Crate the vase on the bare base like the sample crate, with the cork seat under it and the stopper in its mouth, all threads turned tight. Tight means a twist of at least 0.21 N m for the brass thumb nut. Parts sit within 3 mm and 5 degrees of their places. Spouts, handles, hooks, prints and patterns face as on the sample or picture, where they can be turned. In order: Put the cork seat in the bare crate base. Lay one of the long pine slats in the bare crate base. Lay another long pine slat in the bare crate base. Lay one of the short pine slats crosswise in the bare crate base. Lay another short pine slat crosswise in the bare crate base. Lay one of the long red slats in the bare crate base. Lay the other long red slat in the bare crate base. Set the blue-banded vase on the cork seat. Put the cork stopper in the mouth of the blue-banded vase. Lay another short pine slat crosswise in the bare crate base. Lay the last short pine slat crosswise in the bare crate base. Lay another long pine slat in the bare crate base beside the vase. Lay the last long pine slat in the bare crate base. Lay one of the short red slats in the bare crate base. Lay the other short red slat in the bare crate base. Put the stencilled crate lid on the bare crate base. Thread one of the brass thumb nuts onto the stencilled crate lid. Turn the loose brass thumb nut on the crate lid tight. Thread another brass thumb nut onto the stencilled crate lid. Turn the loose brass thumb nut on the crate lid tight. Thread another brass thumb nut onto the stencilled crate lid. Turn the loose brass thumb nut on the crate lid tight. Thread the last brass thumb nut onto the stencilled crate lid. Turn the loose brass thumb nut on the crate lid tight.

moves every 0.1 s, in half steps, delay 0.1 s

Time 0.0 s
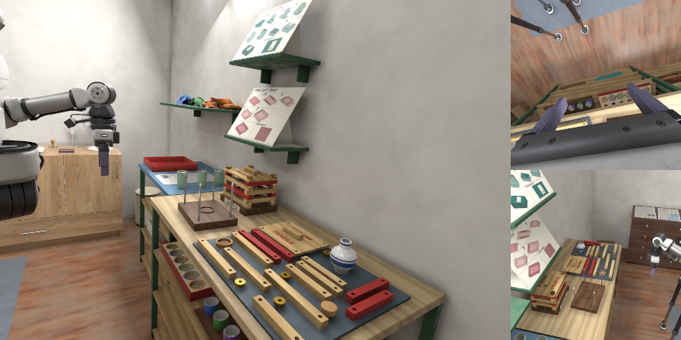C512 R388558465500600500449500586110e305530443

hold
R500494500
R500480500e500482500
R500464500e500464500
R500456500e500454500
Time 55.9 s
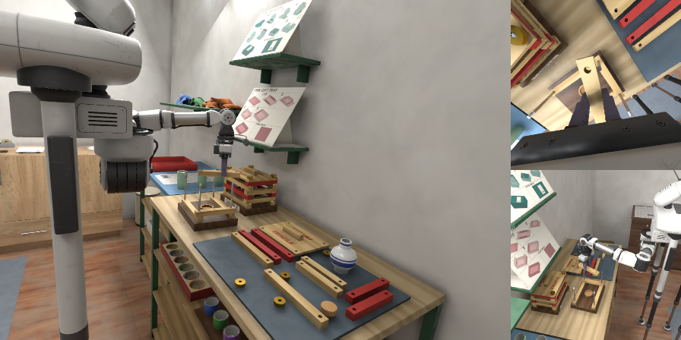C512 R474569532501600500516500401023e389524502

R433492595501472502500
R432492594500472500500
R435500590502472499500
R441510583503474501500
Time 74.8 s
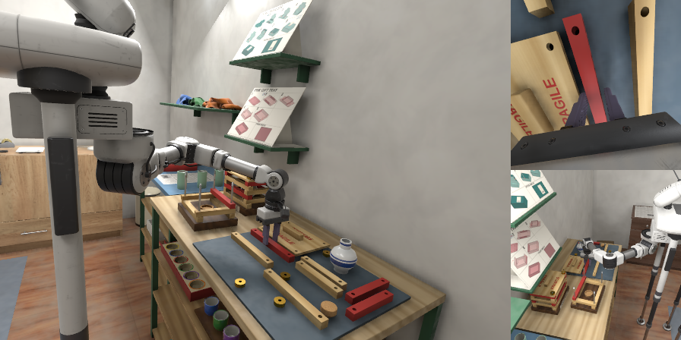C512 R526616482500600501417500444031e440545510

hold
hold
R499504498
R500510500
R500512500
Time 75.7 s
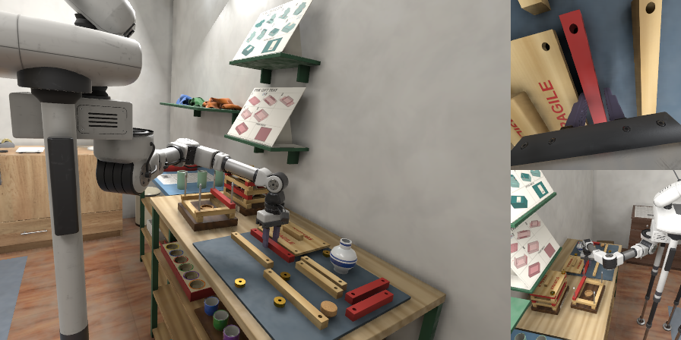C512 R526619482500600500417500444029e441546510

hold
hold
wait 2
R500484500
R498464501
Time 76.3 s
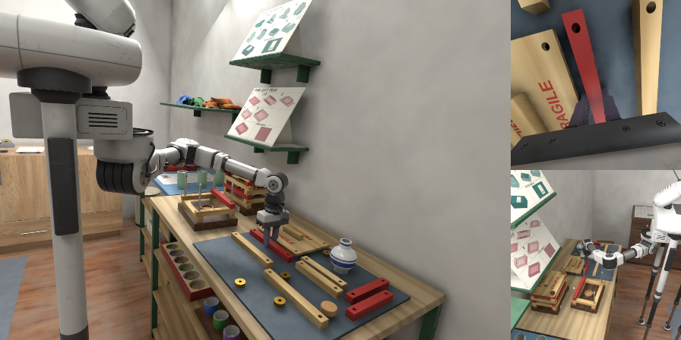C512 R526619482500600500417500444023e441546510

R490432507
R476410515500502500500
R459402527
R447406532e432460504
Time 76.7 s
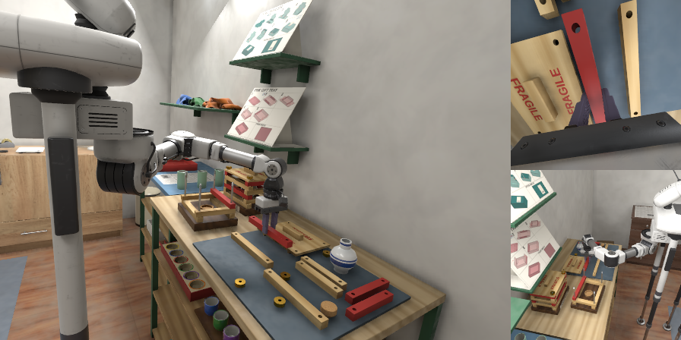C512 R523604484500600501416501445023e437539510

R440410537
R440410537500502500500
R440410537
R442412537499502503500
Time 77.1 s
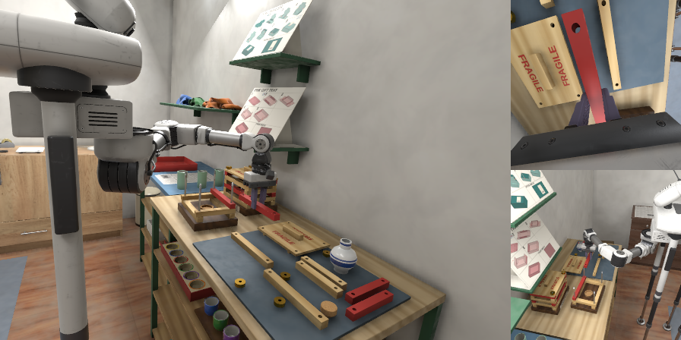C512 R510585491501600501416501446023e423530510

R450426531
R461444526
R470466520500500500500
R471480519
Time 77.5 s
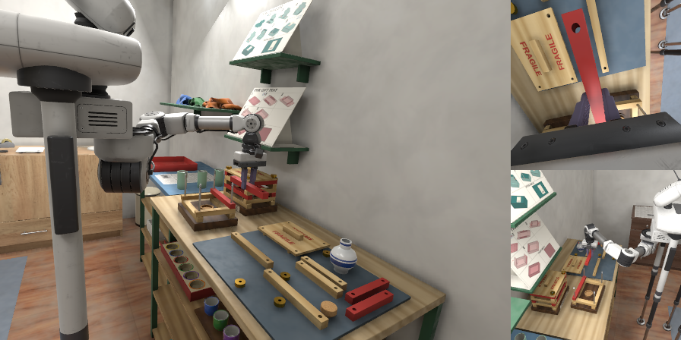C512 R500570498500600500416500446023e410523508

R471492517500502500500
R466496522
R447498532
R424498547500502500500
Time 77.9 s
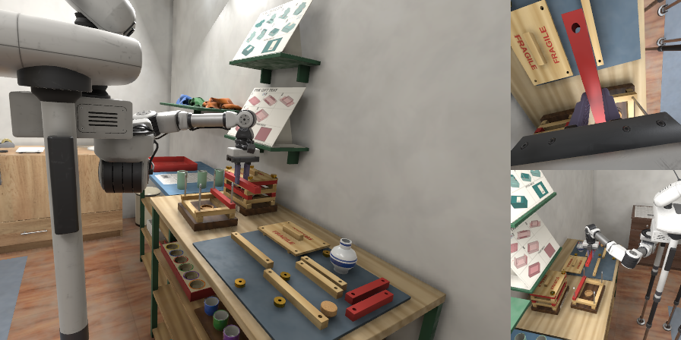C512 R492568503500600500415500447023e402524506

R409496556
R404496560500502500500e413500466
R402496561501502502500e415480457
R402496561501504502500e421486456
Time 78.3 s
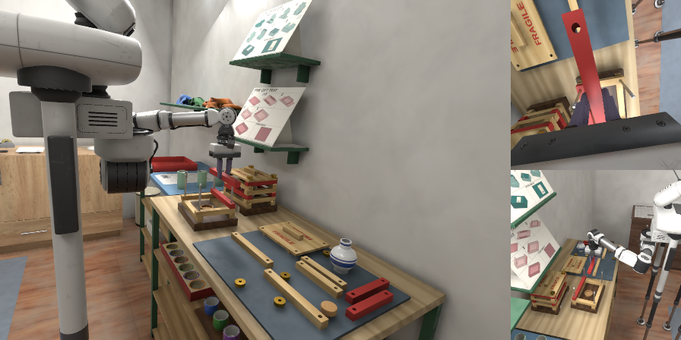C512 R475568513500600500414500449023e388526502

R402494561
R404498560500502500500
R408506558500502500500e443500460
R416514552e451486458
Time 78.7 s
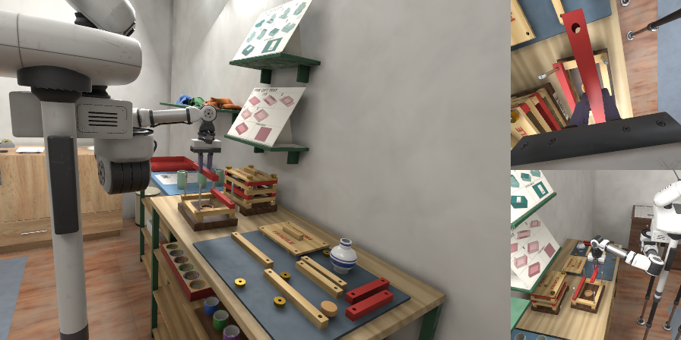C512 R455567526501600500413500451023e373526493

R441522535501502502500e468494473
R469528518e482512488
R490522507e492510497
hold
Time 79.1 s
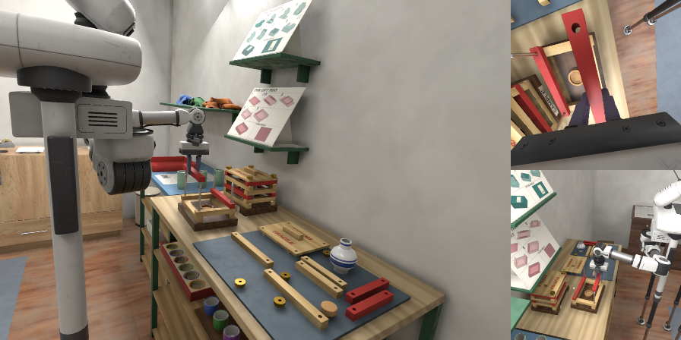C512 R444572533500600500413500452023e366525488

hold
hold
R503502501
R500506500
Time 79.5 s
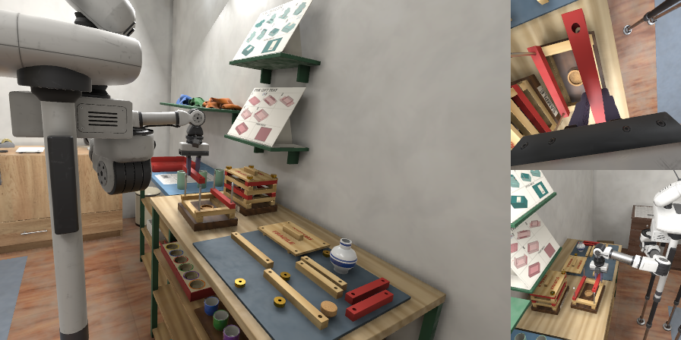C512 R444573532500600500413500452023e365526488

R500512500
R500514500
hold
hold
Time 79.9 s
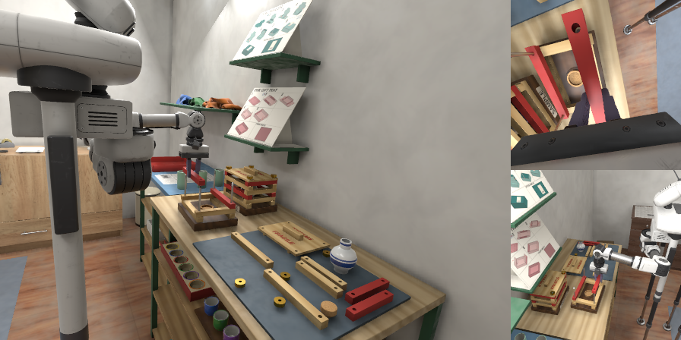C512 R444575533500600500413500451023e365527488

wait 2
R500500500
R500510500
R500526500
R500550500
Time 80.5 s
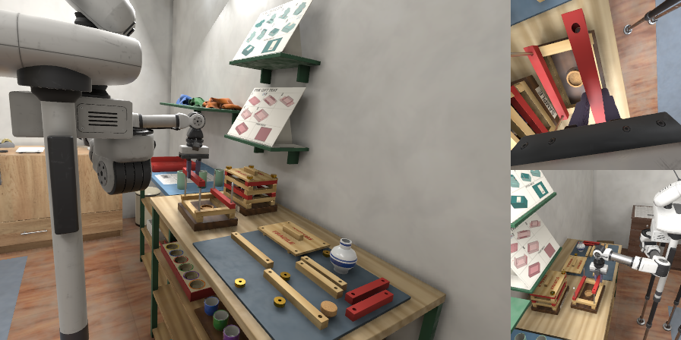C512 R444576533500600500413500451023e365527488

R500578500
R500592500
R500592500
R500574500
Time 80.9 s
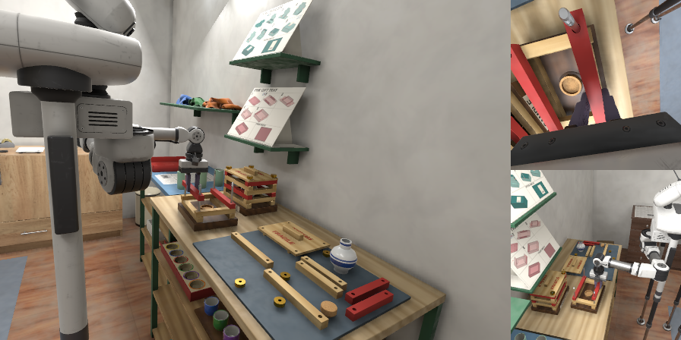C512 R444595533500600500413500451023e364536489

R499548498
R500522500502500499511
R500508500
hold
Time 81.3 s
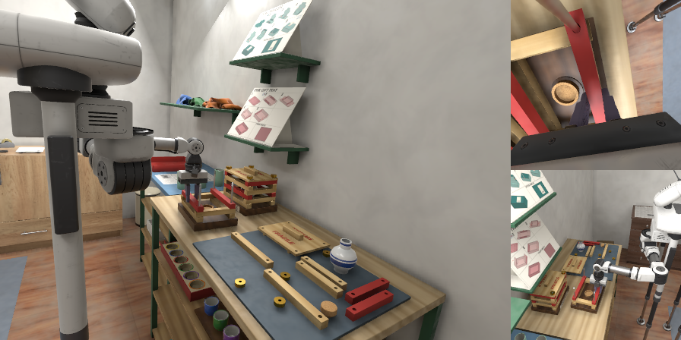C512 R444602533500600501413500451023e364540489

hold
hold
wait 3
R502482499
R505462496500500500512
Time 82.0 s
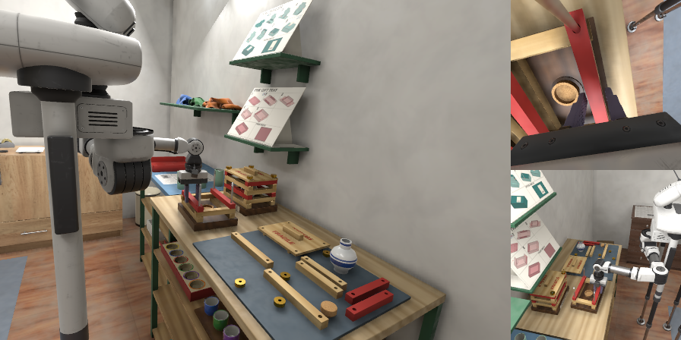C512 R444601533500600501413500451034e364539489

R518436487
R537418479
R556414469
R569420458
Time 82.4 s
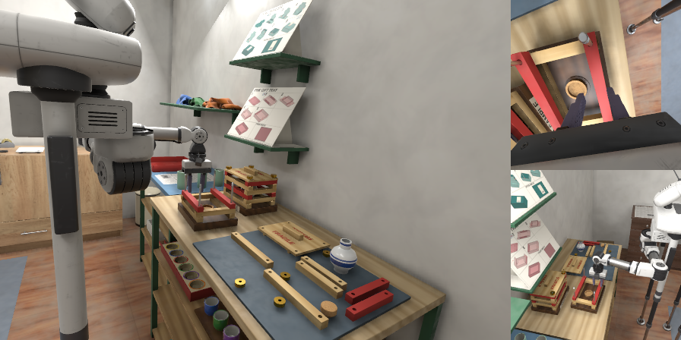C512 R451585529500600501413501451046e368531491

R579432452
R587444449
R594464445
R598482444
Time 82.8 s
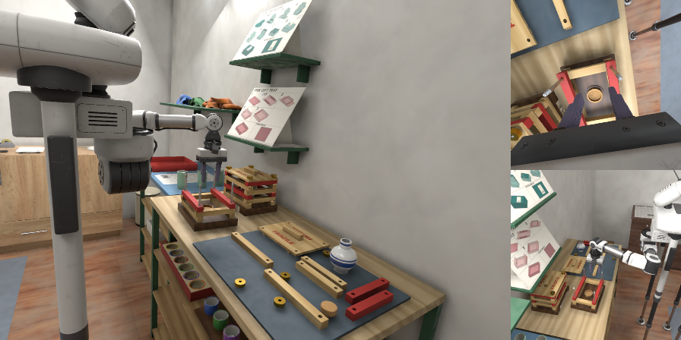C512 R466574519500600501413500451046e377524496

R599498441
R600506440
R600508440
R601508442
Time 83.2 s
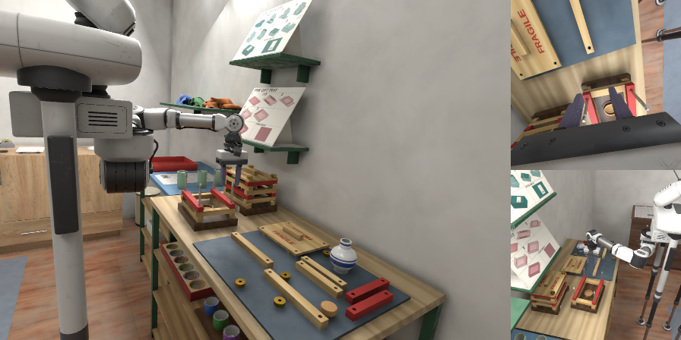C512 R490574505500600501413500451046e399520504

R599508441
R600508440
R601508442499500498500
R601508442
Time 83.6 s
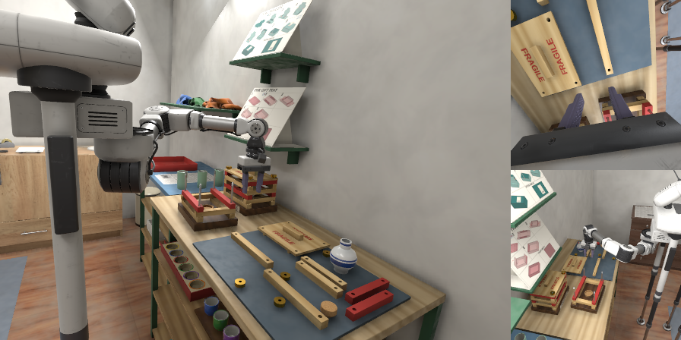C512 R508575494500600501413500451046e415519507

R599508441
R600508440
R600508440
R600508440
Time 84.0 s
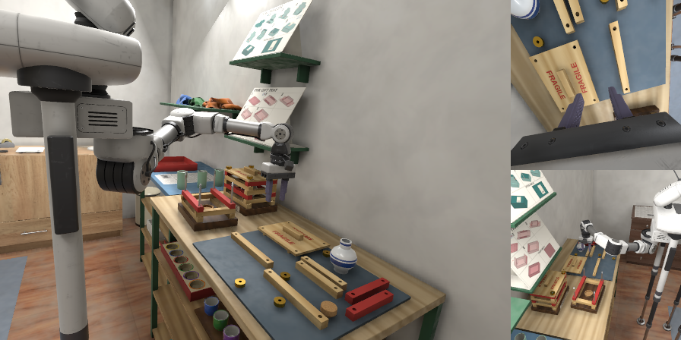C512 R532577481500600501413500451046e444519505

R599510441
R599510441
R601508442
R601508442
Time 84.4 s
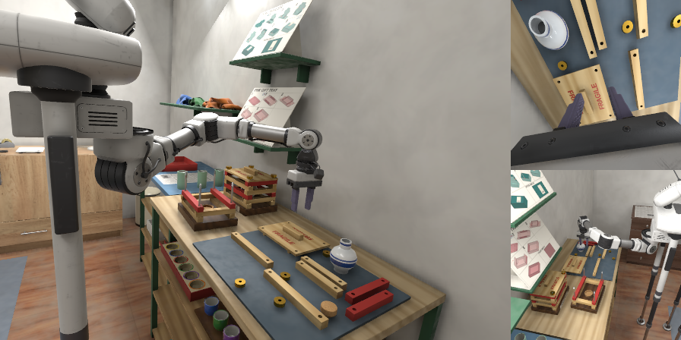C512 R550578470500600500413500451046e461520500

R600508440
R599510441
R598518444
R589526450
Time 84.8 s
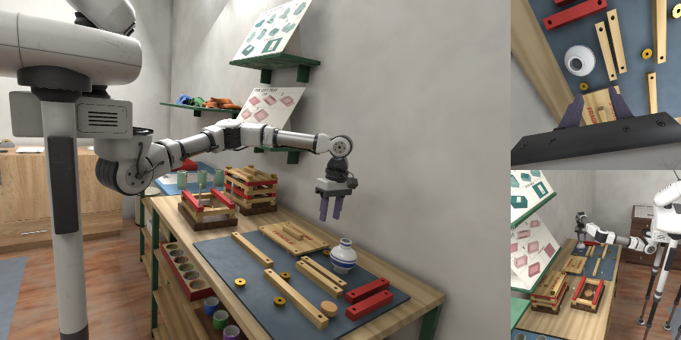C512 R573581456500600500413500451046e486525483

R560534467
R530532484
R510522498
hold
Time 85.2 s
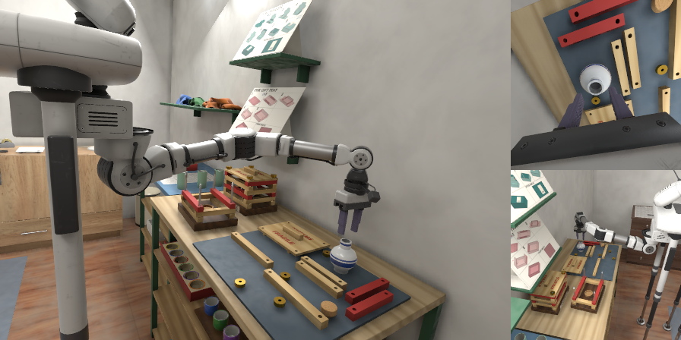C512 R581586451500600500413500451046e494529476

hold
hold
R500510500
R500522500
R498534501
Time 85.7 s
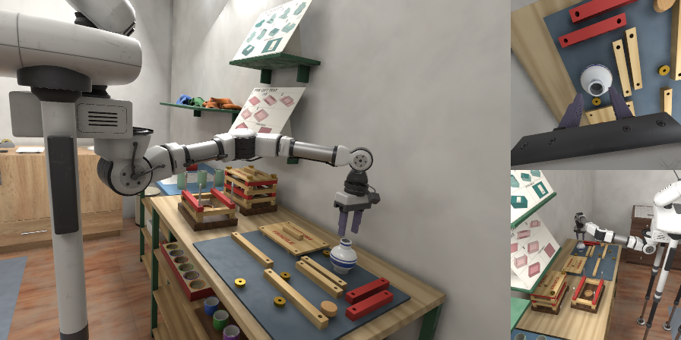C512 R582588451501600500413501451046e494530476

R498538501
R498536501
R500526500500500500474
R500516500
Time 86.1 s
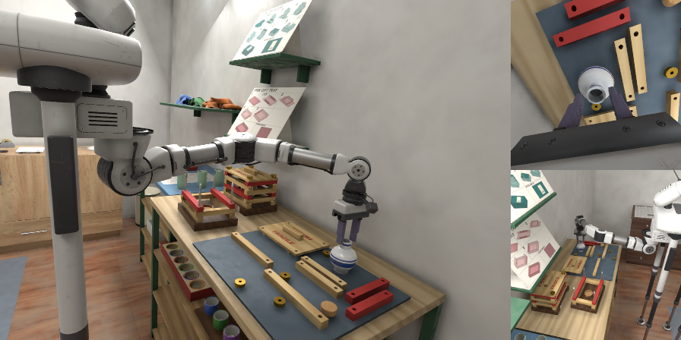C512 R581595451501600500413501451046e494533477

hold
R500502500
hold
hold
